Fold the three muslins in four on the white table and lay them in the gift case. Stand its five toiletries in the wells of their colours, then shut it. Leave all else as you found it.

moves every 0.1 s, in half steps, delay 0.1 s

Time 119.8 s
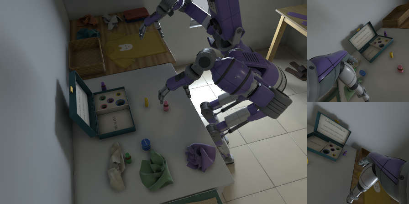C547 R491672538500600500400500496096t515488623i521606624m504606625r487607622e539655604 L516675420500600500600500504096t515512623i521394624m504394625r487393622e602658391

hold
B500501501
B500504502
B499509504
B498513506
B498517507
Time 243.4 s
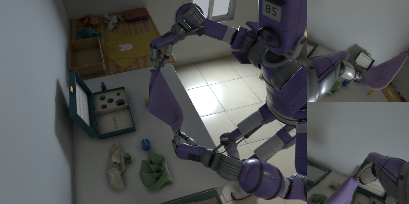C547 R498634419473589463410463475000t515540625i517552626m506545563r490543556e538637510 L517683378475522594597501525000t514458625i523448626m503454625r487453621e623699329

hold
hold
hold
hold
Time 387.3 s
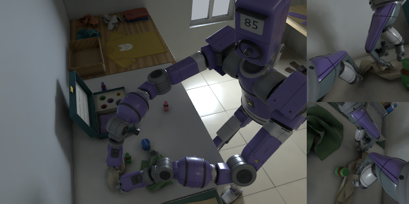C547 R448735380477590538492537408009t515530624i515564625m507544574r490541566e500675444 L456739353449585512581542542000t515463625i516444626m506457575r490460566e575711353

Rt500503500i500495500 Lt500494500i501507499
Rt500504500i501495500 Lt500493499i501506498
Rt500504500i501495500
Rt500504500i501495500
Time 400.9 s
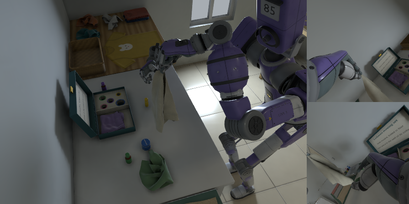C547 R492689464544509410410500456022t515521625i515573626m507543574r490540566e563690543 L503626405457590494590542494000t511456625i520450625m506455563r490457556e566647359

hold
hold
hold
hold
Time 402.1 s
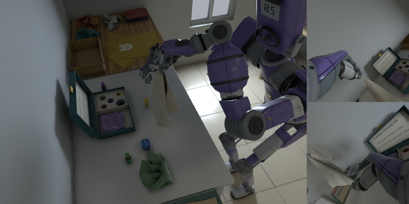C547 R492689464544509410410500456022t515521625i515573626m507543574r490540566e563690543 L503626405457590494590542494000t511456625i520450625m506455563r490457556e566647359

hold
hold
hold
hold
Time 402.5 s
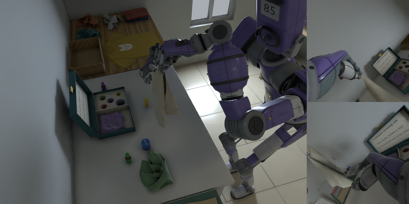C547 R492689464544509410410500456022t515521625i515573626m507543574r490540566e563690543 L503626405457590494590542494000t511456625i520450625m506455563r490457556e566647359

hold
hold
hold
hold
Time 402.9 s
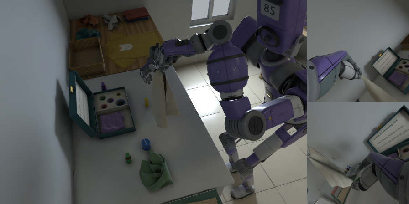C547 R492689464544509410410500456022t515521625i515573626m507543574r490540566e563690543 L503626405457590494590542494000t511456625i520450625m506455563r490457556e566647359

hold
hold
hold
hold
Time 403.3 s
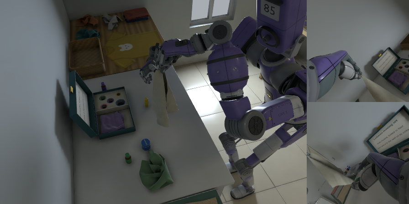C547 R492689464544509410410500456022t515521625i515573626m507543574r490540566e563690543 L503626405457590494590542494000t511456625i520450625m506455563r490457556e566647359

hold
hold
hold
hold
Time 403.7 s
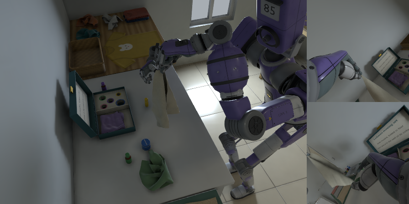C547 R492689464544509410410500456022t515521625i515573626m507543574r490540566e563690543 L503626405457590494590542494000t511456625i520450625m506455563r490457556e566647359

hold
hold
hold
hold
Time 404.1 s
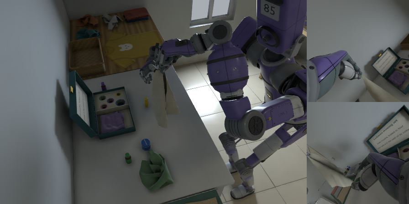C547 R492689464544509410410500456022t515521625i515573626m507543574r490540566e563690543 L503626405457590494590542494000t511456625i520450625m506455563r490457556e566647359

hold
hold
hold
hold
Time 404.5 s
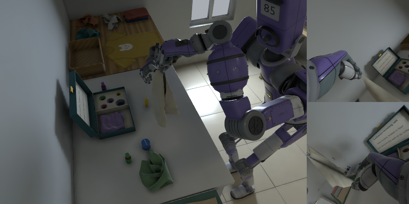C547 R492689464544509410410500456022t515521625i515573626m507543574r490540566e563690543 L503626405457590494590542494000t511456625i520450625m506455563r490457556e566647359

hold
hold
hold
hold
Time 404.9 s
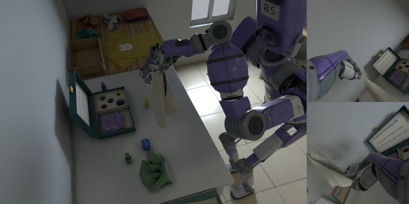C547 R492689464544509410410500456022t515521625i515573626m507543574r490540566e563690543 L503626405457590494590542494000t511456625i520450625m506455563r490457556e566647359

hold
hold
hold
hold
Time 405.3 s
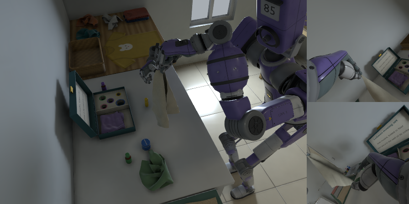C547 R492689464544509410410500456022t515521625i515573626m507543574r490540566e563690543 L503626405457590494590542494000t511456625i520450625m506455563r490457556e566647359

hold
hold
hold
hold
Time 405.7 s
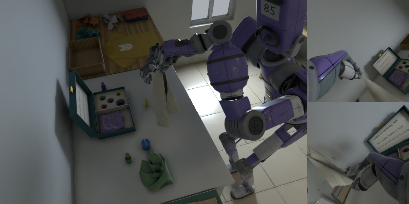C547 R492689464544509410410500456022t515521625i515573626m507543574r490540566e563690543 L503626405457590494590542494000t511456625i520450625m506455563r490457556e566647359

hold
hold
hold
hold
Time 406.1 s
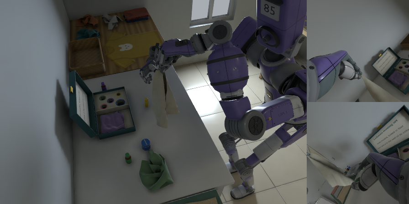C547 R492689464544509410410500456022t515521625i515573626m507543574r490540566e563690543 L503626405457590494590542494000t511456625i520450625m506455563r490457556e566647359

hold
hold
hold
hold
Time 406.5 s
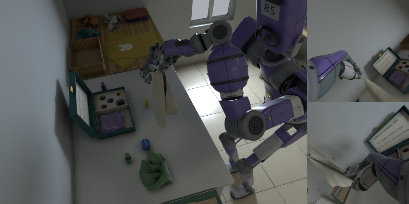C547 R492689464544509410410500456022t515521625i515573626m507543574r490540566e563690543 L503626405457590494590542494000t511456625i520450625m506455563r490457556e566647359

hold
hold
hold
hold
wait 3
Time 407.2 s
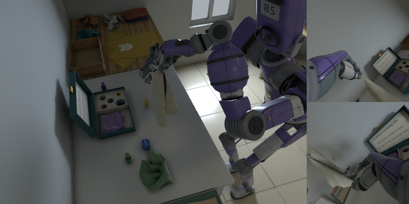C547 R492689464544509410410500456022t515521625i515573626m507543574r490540566e563690543 L503626405457590494590542494000t511456625i520450625m506455563r490457556e566647359

hold
hold
hold
hold
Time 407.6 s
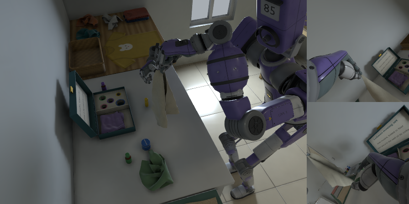C547 R492689464544509410410500456022t515521625i515573626m507543574r490540566e563690543 L503626405457590494590542494000t511456625i520450625m506455563r490457556e566647359

hold
hold
hold
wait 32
R492498476499492497500t500505500i500495500
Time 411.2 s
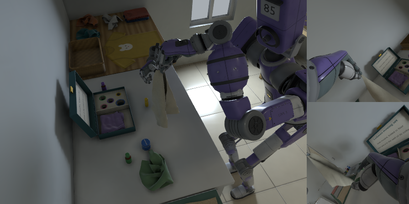C547 R492689464544509410410500456022t515521625i515573626m507543574r490540566e563690543 L503626405457590494590542494000t511456625i520450625m506455563r490457556e566647359

R484494451500484493500t500506500
R480494442500482493500i500494500
R483494441502482494500t500504499i500495499
R486494441502482494500t500501500i500498500
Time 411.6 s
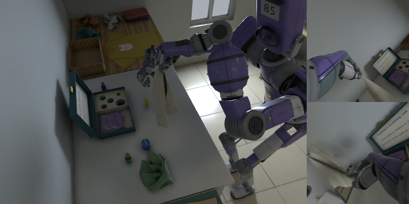C547 R490688456552506415415503448014t515527625i515568626m507543574r490540566e555691535 L503626405457590494590542494000t511456625i520450625m506455563r490457556e566647359

R488494442502484494500
R489496443502484494500
R491494444503486492500
R494494444503486492500
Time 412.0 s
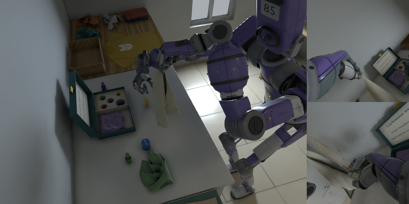C547 R488687444564504423423508437012t515528625i515566626m507543574r490540566e546690521 L503626405457590494590542494000t511456625i520450625m506455563r490457556e566647359

R496494443502486494500
R496496443503488495500
R497496441504488493500
R500494441504488493500
